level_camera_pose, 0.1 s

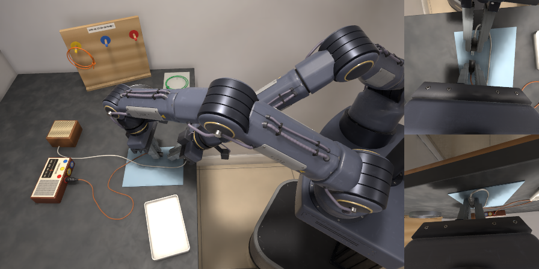R -104 680 466, -70 71 10, -14 0 -99, 13. L -157 682 474, 26 97 -4, -14 0 -99, 14. Camera 701, -1 78 62, 100 2 0
R474670367430571510486500401013 L461671369526597496486500401014

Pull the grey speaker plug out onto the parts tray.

R476668366430571510486500401000 L461671369526597496486500401000
